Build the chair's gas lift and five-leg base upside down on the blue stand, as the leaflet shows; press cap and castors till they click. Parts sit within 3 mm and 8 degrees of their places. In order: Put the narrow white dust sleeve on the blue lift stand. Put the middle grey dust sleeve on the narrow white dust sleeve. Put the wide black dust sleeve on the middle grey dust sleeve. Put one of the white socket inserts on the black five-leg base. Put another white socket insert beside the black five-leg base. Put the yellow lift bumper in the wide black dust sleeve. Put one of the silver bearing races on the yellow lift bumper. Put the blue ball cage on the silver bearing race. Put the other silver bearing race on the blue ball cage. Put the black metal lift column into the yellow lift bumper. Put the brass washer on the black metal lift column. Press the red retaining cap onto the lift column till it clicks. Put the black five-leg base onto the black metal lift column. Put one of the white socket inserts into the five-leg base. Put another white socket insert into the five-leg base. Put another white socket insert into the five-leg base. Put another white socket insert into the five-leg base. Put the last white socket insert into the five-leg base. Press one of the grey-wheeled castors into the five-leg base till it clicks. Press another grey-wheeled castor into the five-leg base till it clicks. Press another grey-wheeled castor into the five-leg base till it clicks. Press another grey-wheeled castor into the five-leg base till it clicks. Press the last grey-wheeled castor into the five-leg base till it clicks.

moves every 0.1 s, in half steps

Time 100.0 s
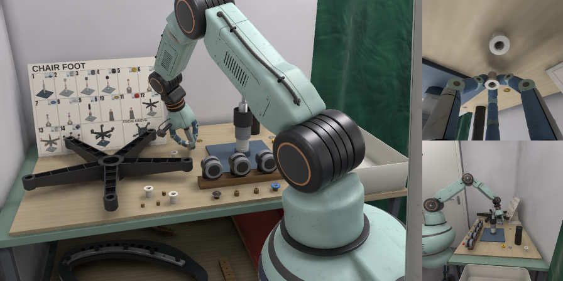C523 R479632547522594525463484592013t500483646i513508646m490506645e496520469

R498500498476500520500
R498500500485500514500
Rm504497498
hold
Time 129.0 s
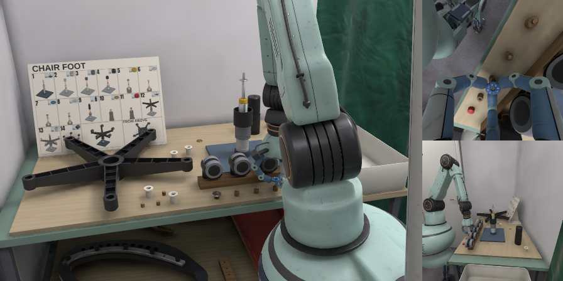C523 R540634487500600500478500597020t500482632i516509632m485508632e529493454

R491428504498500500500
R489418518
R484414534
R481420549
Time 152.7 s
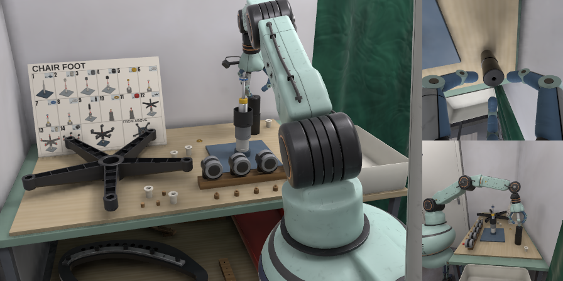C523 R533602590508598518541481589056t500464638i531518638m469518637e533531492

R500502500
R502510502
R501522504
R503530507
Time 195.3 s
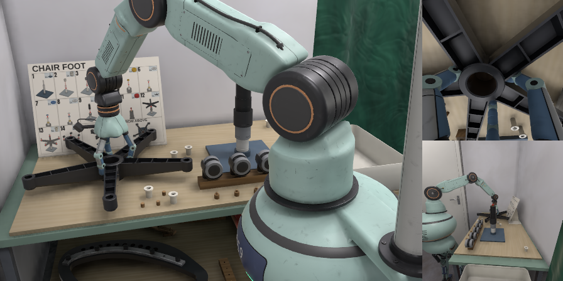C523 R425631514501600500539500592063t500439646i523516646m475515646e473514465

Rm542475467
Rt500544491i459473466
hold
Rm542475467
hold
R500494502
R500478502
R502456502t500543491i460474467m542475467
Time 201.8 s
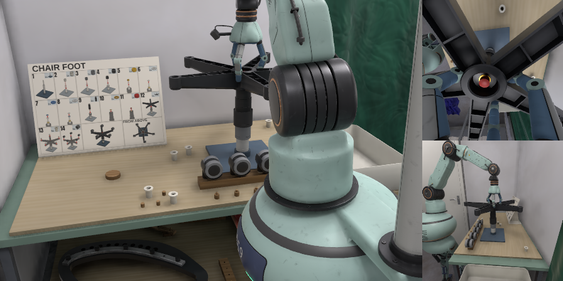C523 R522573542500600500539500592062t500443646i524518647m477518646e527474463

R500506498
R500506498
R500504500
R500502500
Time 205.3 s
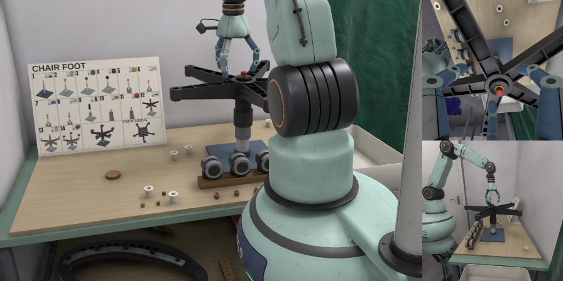C523 R511567532500600501540499592096t500442647i548528646m453527646e524468454

R421496441500504500500t500504500i489494500m511494500
R419500445t500506500i490494500m511494500
R416502446t500508500i490494500m511494500
R416502446500502502500t500509500i490494500m510494500
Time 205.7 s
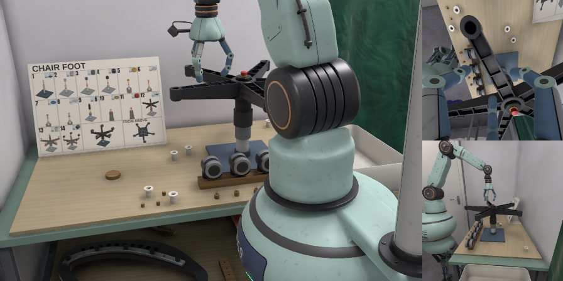C523 R493567519501600502542498591072t500450647i536521647m465520646e518465445

R416502446t500510500i490494500m510494500
R418502447t500512500i490494500m510494500
R422512445500502500500t500512500i490494500m509495500
R427524444t500512500i496497500m504498500
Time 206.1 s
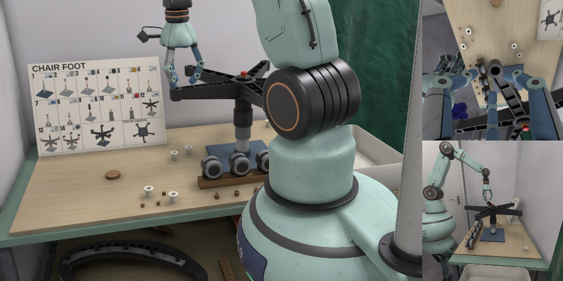C523 R475569507501600502543498590046t500463647i525514647m476514646e512464439

R439544444500502502500t500513500i496497500m504498500
R450560448t500503499i495497499m504498499
R461574454t500513495i480488491m520489491
R471582460t500505498i495497498m504497498
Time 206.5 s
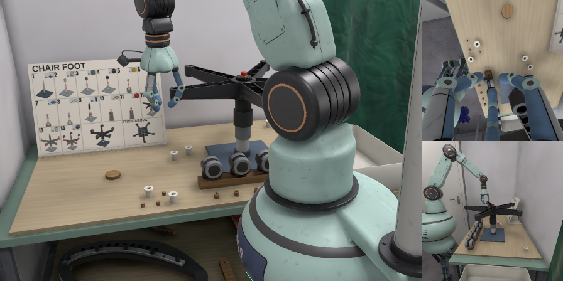C523 R465583495501600502544498590021t500475644i514508643m487508643e506466438

R474588463498502502500t500517494i484491491m516491491
R476588465t500498503i509506505m490505505
R476588465t500502500i498499500m502499500
R476588465t500493504i512507506m488507506
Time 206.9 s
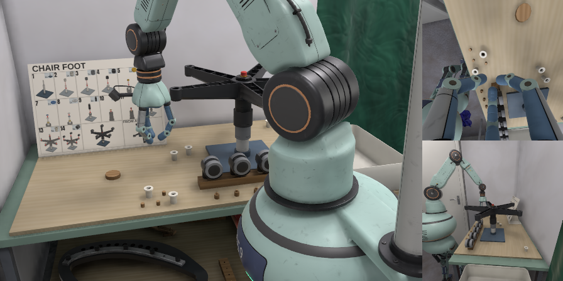C523 R459603487501600501545499589018t500480645i513508644m487508644e497472443

R475582467498502502500t500496502
R479576470
R484564477
R489554482
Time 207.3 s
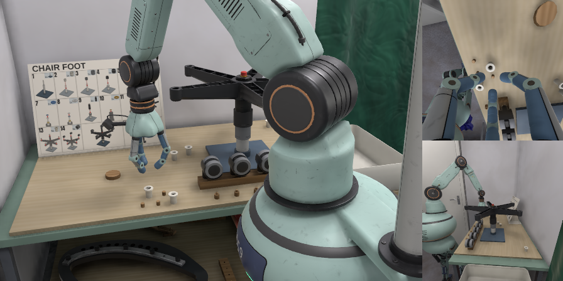C523 R455619481500600500546500589032t500476647i521512647m479512646e487481447

R494544489
R496534497
R498520500
hold
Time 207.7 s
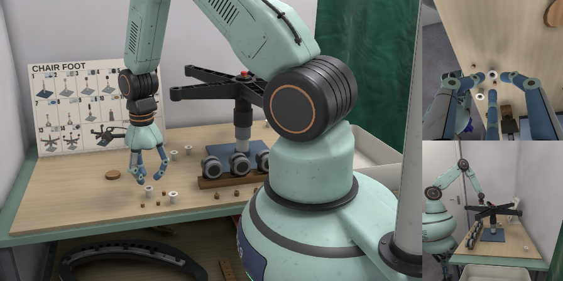C523 R455625480500600500546500589032t500476647i521512647m479512646e483486449

hold
hold
R500512500
R500524500
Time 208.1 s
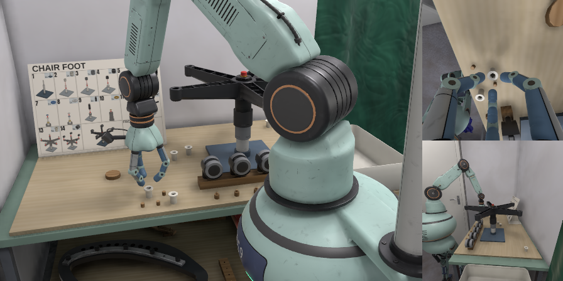C523 R455627480500600500546500589032t500476647i521512647m479512646e483486450

R500530500
R500530500
R500528498
R498522500
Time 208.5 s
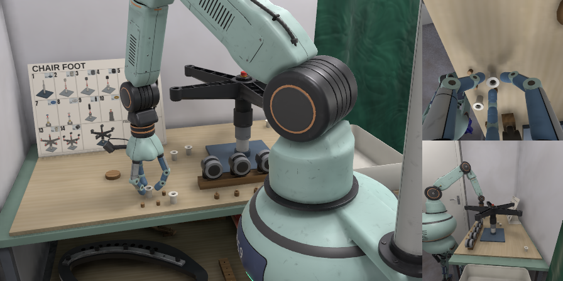C523 R455633480500600500546500589032t500476647i521512647m479512646e480491452

R500518500
R500512500
R500506500
hold
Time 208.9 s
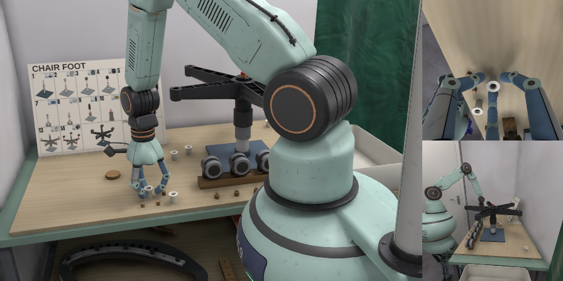C523 R455635480500600500546500589032t500476647i521512647m479512646e479493453

hold
Rt500505500i495497500m504498500
hold
Rt500505500m504498500
Rt500505500i495497500m504497500
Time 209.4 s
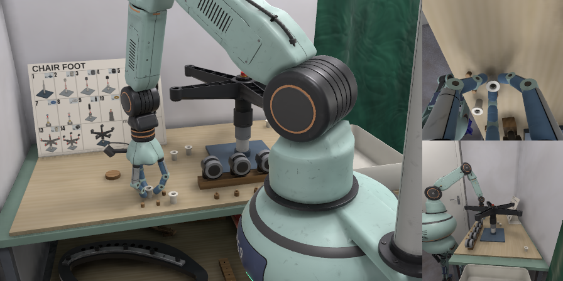C523 R455635480500600500546500589023t500481647i516509647m483510647e479493453

Rt500505500i495497500m504497500
Rt500505500i495497500m504497500
Rt500505500i495497500m505498500
Rt500501499i498499499m502499499
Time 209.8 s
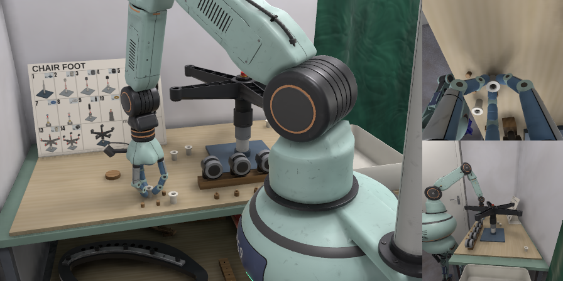C523 R455635480500600500546500589015t500485647i513508648m485508648e479493453

Rt500504497i493496496m506497496
Rt500506496i490494494m509494494
Ri491495495m509495495
Rm508495496
hold
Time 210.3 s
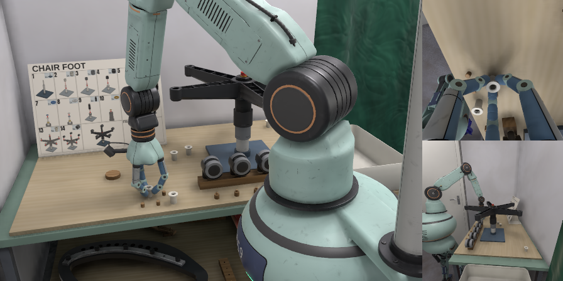C523 R455635480500600500546500589013t500486646i512507647m486508646e479493453

hold
R500480500
R506458499
R524444500
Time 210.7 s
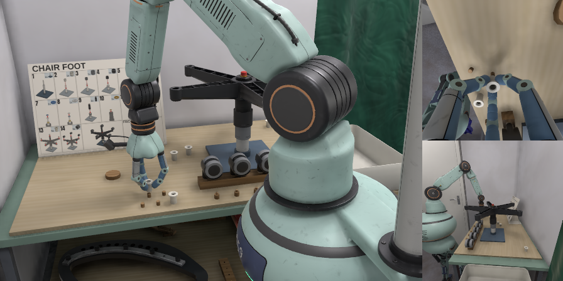C523 R456629480500600500546500589013t500486646i512507647m486508646e481489452

R542438502
R560434503
R571434501
R577430502
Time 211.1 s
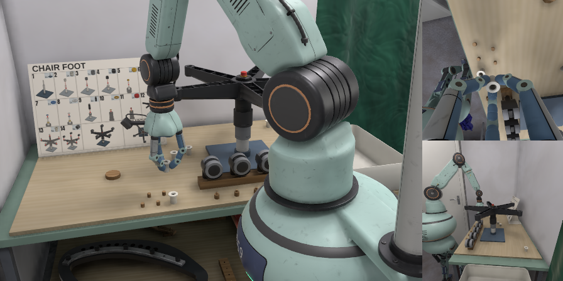C523 R469614481499600500546500589013t500486646i512507647m486508646e493477447

R577430504
R575432503500500498500
R577432504
R577432504
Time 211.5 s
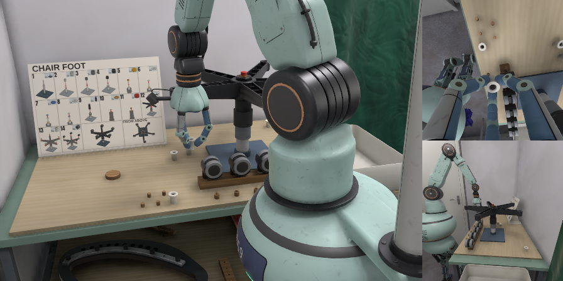C523 R486599482499600501546500589013t500486646i512507646m486508646e508466439

R577430502
R577432502500500498500
R577432504
R577432504
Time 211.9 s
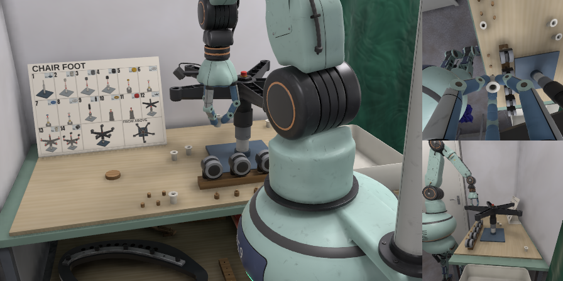C523 R503584482499600501545499589013t500486646i512507646m486508646e521459426

R579432504500500498500
R579434504
R577436504
R573442503500500498500
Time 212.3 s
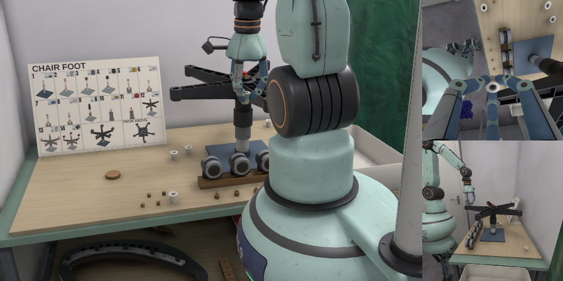C523 R520570483499600502545499589013t500486646i512507646m486508646e529456413

R564448504t500505498i491497495
R556458504
R548472505
R532496504
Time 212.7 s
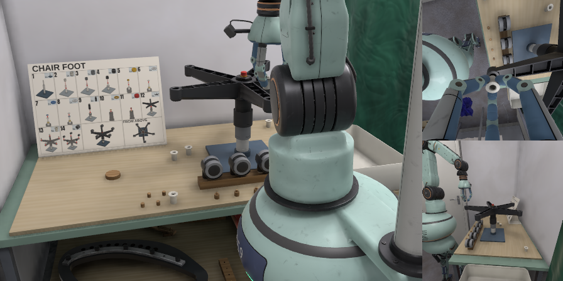C523 R531562484499600502545499589013t500486646i511507646m486507646e530455407

R516514503
R506514501
R502506500
hold
hold
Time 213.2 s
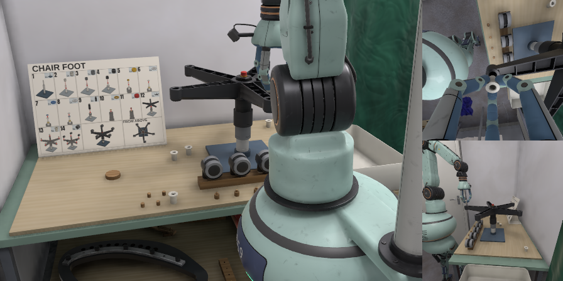C523 R533564484500600502545499589013t500486646i511507646m486507646e530455409

Ri493496496m508495496
hold
hold
R500500502
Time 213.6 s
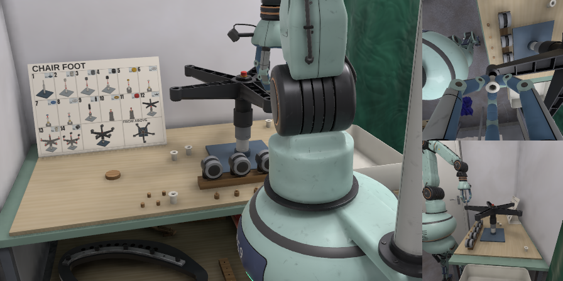C523 R533564484500600502545499589013t500486646i512507646m486507646e530455409

hold
hold
hold
R500502500
R502506500
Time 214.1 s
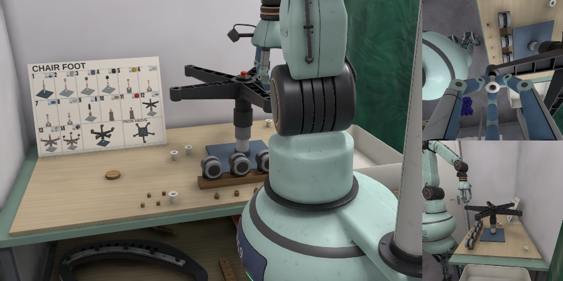C523 R533565484500600502545499589013t500486646i512507646m486507646e530455409

R504510501502500500500
R502510500
R500510498
R500510500
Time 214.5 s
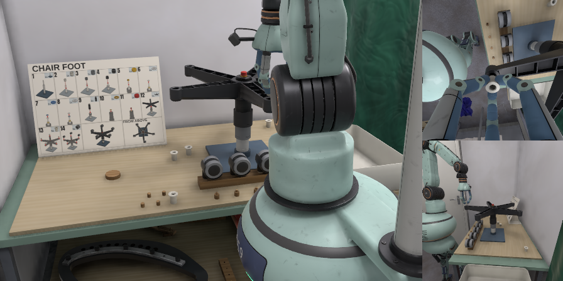C523 R533567484499600503545498589013t500486646i512507646m486507646e530455410

R500510500
R500510500
R500510500
R500510500
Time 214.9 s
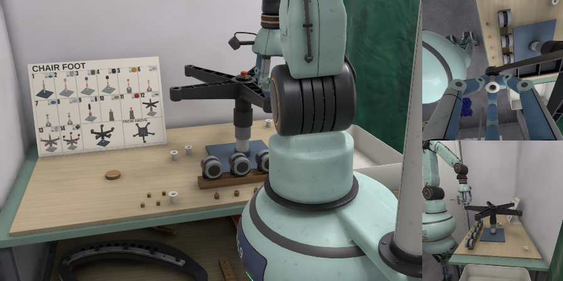C523 R533569484499600503545498589013t500486646i512507646m486507646e530456412

R500510500
R500508500
R500506500
hold
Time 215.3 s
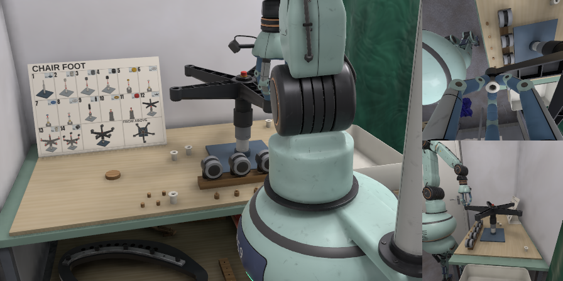C523 R533571484499600502545498589013t500486646i512507646m486507646e530456413

hold
hold
Rt500503499i497498498m504498498
Rt500499500i499500500m501500500
Rt500498500i502501500m498501500
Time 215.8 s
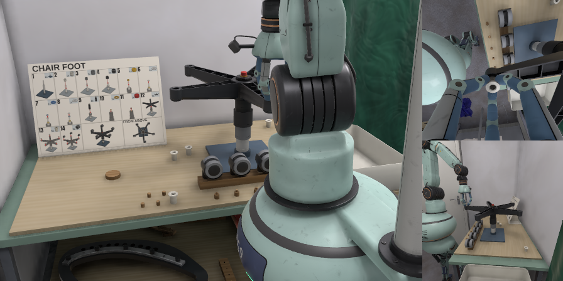C523 R533571484499600503545498589015t500485646i513507646m486508646e530456413

Rt500496500i503502500m496502500
Rt500492500i508505500m493504500
Rt500492500m493505500
Rm496503500
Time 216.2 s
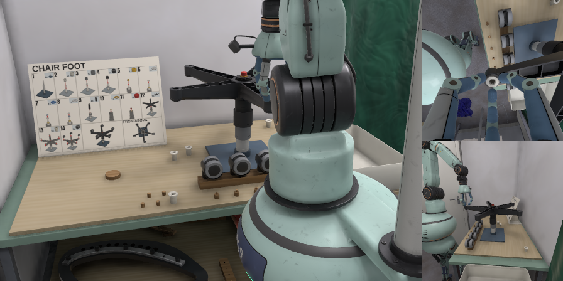C523 R533571484499600503545498589030t500477646i519511646m479512646e530456413

hold
R498490500
R498472500
R489468496
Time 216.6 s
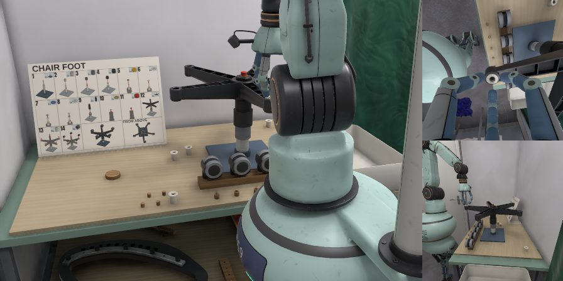C523 R533567484499600503545498589033t500476646i521512646m479512646e530455411

R469478492498500498500
R449496491
R435518488
R429538487
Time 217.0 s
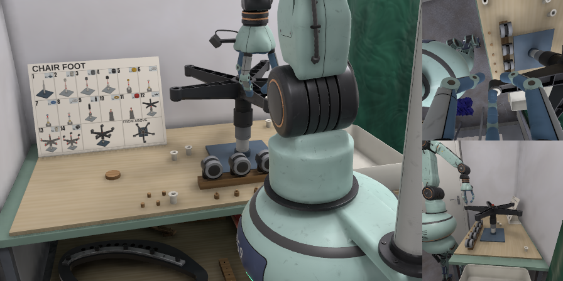C523 R521568482501600502545498589033t500476646i521512646m479512646e530455409

R427554487
R427566487
R429572489
R431574490498500502500
